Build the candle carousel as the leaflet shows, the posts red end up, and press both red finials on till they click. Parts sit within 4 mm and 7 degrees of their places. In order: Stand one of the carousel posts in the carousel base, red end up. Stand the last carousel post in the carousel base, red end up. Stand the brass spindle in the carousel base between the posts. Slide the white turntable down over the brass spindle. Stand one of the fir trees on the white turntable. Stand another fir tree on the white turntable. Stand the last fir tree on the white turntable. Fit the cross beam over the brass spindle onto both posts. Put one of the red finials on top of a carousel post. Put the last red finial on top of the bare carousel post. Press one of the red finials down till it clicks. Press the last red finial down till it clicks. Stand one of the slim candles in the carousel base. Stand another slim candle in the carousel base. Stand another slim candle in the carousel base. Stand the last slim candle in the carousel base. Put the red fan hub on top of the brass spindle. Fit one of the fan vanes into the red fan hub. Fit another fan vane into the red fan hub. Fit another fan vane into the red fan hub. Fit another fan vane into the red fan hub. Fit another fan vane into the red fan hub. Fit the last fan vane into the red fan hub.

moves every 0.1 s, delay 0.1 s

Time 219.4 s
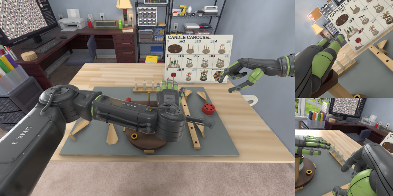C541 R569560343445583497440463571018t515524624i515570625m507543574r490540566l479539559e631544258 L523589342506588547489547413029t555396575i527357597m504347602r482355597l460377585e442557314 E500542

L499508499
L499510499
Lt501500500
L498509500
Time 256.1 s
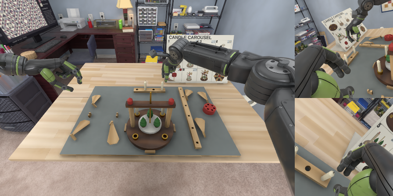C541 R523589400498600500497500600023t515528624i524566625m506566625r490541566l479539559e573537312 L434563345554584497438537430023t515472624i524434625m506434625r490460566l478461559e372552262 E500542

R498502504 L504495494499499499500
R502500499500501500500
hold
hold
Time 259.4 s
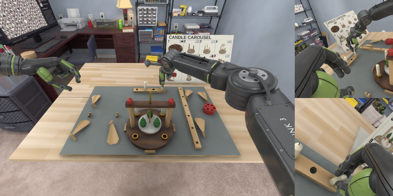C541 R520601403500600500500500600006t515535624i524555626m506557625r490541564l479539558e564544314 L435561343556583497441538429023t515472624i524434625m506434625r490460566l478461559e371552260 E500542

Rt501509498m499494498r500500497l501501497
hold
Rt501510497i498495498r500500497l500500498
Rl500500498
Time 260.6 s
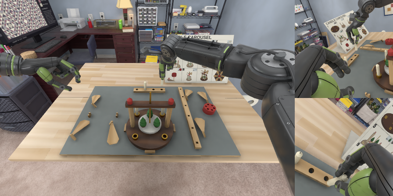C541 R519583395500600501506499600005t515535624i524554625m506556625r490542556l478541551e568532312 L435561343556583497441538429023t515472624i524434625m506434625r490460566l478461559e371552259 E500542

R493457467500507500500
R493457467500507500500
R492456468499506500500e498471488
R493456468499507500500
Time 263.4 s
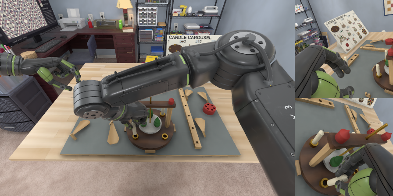C541 R488589320500600500570500571005t515535624i524554625m506556625r490543556l478542551e544523309 L435561343556583497441538429023t515472624i524434625m506434625r490460566l478461559e371552260 E500542

hold
hold
R501499499
hold
hold
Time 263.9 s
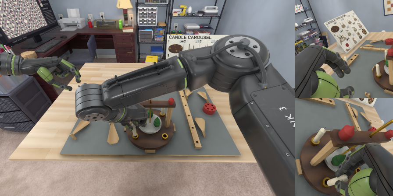C541 R488590321500600500571500571005t515535624i524554625m506556625r490543556l478542551e543525310 L435561343556583497441538429023t515472624i524434625m506434625r490460566l478461559e371552260 E500542

hold
R502499500
hold
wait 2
R501503500500500501500
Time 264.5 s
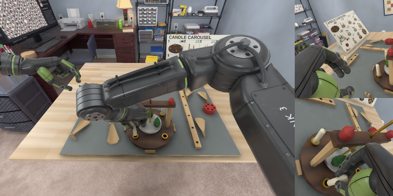C541 R488590321500600500571500571005t515535624i524554625m506556625r490543556l478542551e543525310 L435561343556583497441538429023t515472624i524434625m506434625r490460566l478461559e371552260 E500542

R502506501499500502500e504513505
R502505501e503515505
R502503500e500511503
R501502499e499508502
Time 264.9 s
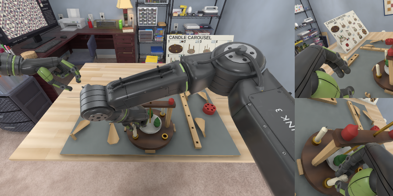C541 R488593322499600499571502571005t515535624i524554625m506556625r490543556l478542551e545529312 L435561343556583497441538429023t515472624i524434625m506434625r490460566l478461559e371552260 E500542

R501502498e498504501
R501504498
R501506499
R501506499
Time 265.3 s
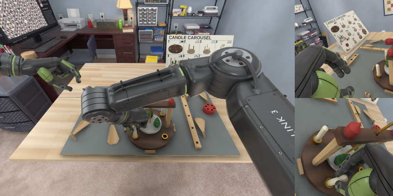C541 R488595321499600499571502571005t515535624i524554625m506556625r490543556l478542551e545532312 L435562343556583497441538429023t515472624i524434625m506434625r490460566l478461559e371552260 E500542

R501506499
Rt499510497
hold
hold
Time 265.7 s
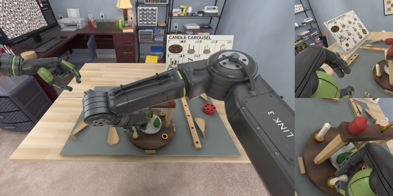C541 R488597322499600499571502571005t515535624i524553625m506556625r490543556l478542551e544533312 L435562343556583497441537429023t515472624i524434625m506434625r490460566l478461559e371552260 E500542

Rt500507498i499497499m500496498
Rt500502499i500499499m500499499
Rt500499500i500501500m500501500
Rt500497500i500503500m500503500
Rt500495500i500505500m500505500
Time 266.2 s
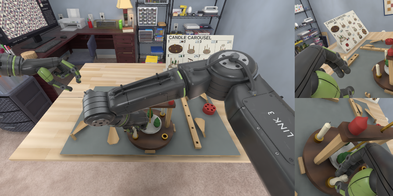C541 R488597322499600499571502571007t515534624i524554625m506558625r490543556l478542551e544533313 L435562343556583497441538429023t515472624i524434625m506434625r490460566l478461559e371552260 E500542

Rt500492500i500512500m500509500r500498503l500499504
Rt500495500m500507500r500497504l500499503
Rt500498500i500507500m500504500r500498507l501498506
Rl500499503
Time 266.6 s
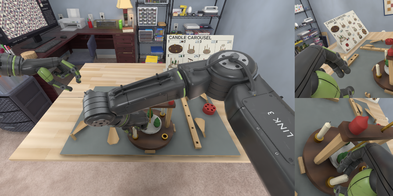C541 R488597321499600499571502571024t514527624i524565625m506566625r490541559l478540554e544533312 L435562343556583497441538429023t515472624i524434625m506434625r490460566l478461559e371552260 E500542

Rr500500504l500500503
Rr500500502l500500502
Rr500500502
Rr500500502
R502497498l501500501 L503499500
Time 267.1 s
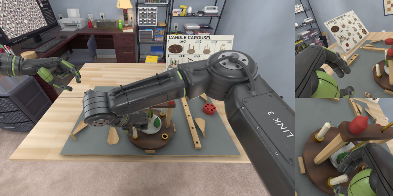C541 R488597321499600499571502571024t515527624i524566625m506566625r490540565l478539558e544533312 L435562343556583497441538429023t515472624i524434625m506434625r490460566l478461559e371552260 E500542

R506488494 L512504509500497503500
R510477490 L523509518499495506500
R511468488501497501500l500500501e511477495 L532512526498493508500
R510462487502493502500e513460488 L537514531498492509500
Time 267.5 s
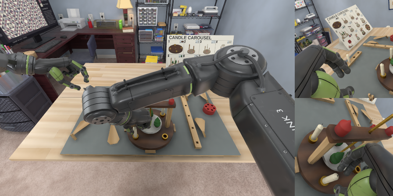C541 R491590319498600499570502571024t515527624i524566625m506566625r490540566l479539559e547530312 L441565349551586499442533425023t515472624i524434625m506434625r490460566l478461559e373552265 E500542

R508455486503489503500e516447480 L538515532499492509500
R507449485504486504500e520442472 L538516531499491510500
R507446484505485504500e524445466 L537516532499491510500
R507446484504485504500e527460470 L538516533499491510500e532489538
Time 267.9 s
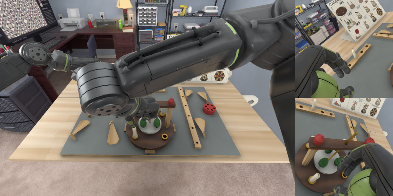C541 R493570313493600504556500583024t515527624i524566625m506566625r490540566l479539560e554509304 L457573364538593501448523418023t515472624i524434625m506434625r490460566l478461559e382551281 E500542

R507446485504485504500e529476478 L538516533498491510500
R507446486504485504500e530485482 L538516533499491510500
R509448487505485504500e531489483 L538517533499491510500
R512450488505484505500e534494484 L537517533498491510500
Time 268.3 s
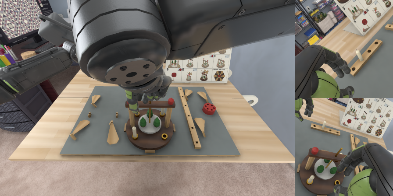C541 R496547307486599508536497593024t515527624i524566625m506566625r490540566l479539560e567495292 L472580379524597502456513411023t515472624i524434625m506434625r490460566l478461559e397546297 E500542

R521457492505484505500 L537516533498491510500
R533468499505484505500 L538517532499491510500
R544483507505483505500 L536517531499491509500
R552494513505484505500 L532516528498492508500
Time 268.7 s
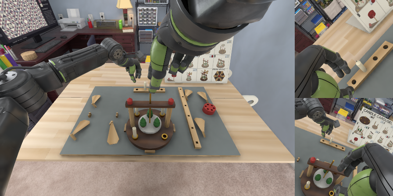C541 R506530305476596511512491599024t515527624i524566625m506566625r490540566l479539560e586497286 L488588394509600501467504406023t515472624i524434625m506434625r490460566l478461559e422544311 E500542

R554498515504485505500 L525512521499494507500
R554499515504485505500 L516507514500496505500
R552500515505485504500 L506503506
R550502516505485504500
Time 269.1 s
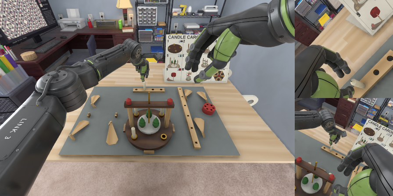C541 R529530312466593510489485598024t515527624i524566625m506566625r490540566l479539560e614518278 L496593402500600499474499403023t515472624i524434625m506434625r490460566l478461559e446546314 E500542

R547509519505484505500
R545517523505484505500
R540525527505485505500
R534531529504485505500
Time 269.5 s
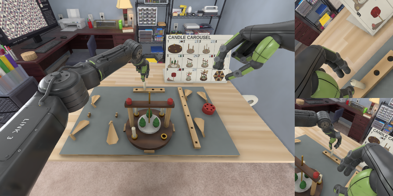C541 R549535322456590507468477592024t515527624i524566625m506566625r490540566l479539560e629539261 L496593403500600500474500403023t515472624i524434625m506434625r490460566l478461559e448546315 E500542

R530535529504485504500
R528535528505485504500
R526534527505486504500
R524531525504487504500
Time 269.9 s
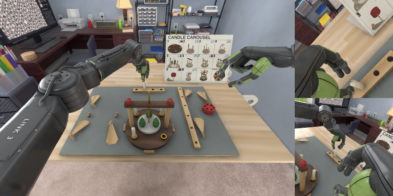C541 R562550335448586501450468581024t515527624i524566625m506566625r490540566l479539560e632547254 L496593403500600500474500403023t515472624i524434625m506434625r490460566l478461559e448546314 E500542

R519523519503490503500
R512516512503493502500
R505507505502496501500
hold
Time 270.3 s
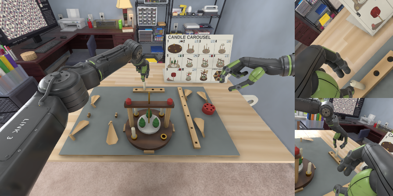C541 R570560343444583497441462572024t515527624i524566625m506566625r490540566l479539560e631551258 L496593402500600500474500403023t515472624i524434625m506434625r490460566l478461559e447546314 E500542

hold
hold
R499499499
hold
R498499499 L498499498
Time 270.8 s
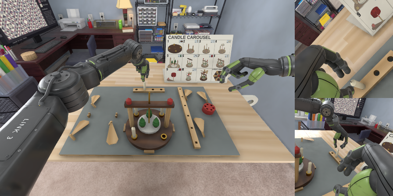C541 R570560343444583497441462571024t515527624i524566625m506566625r490540566l479539560e631551259 L496593403500600500474500403023t515472624i524434625m506434625r490460566l478461559e447546314 E500542

R497499498
R497498498
hold
hold
R499499499
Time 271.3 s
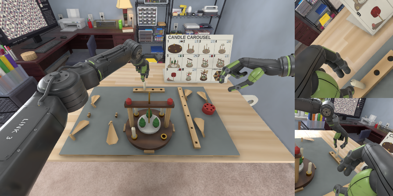C541 R569560343444583497441462571024t515527624i524566625m506566625r490540566l479539560e631551259 L496593402500600500474500403023t515472624i524434625m506434625r490460566l478461559e447546314 E500542

L499503498
L499511498
L499515498
L499515498
L499513499
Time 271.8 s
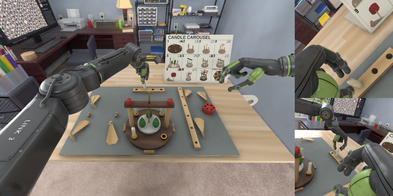C541 R569560343444583497441462571024t515527624i524566625m506566625r490540566l479539560e631551259 L496598402500600500474500403023t515472624i524434625m506434625r490460566l478461559e447549314 E500542

L498512498
L499508498
hold
hold
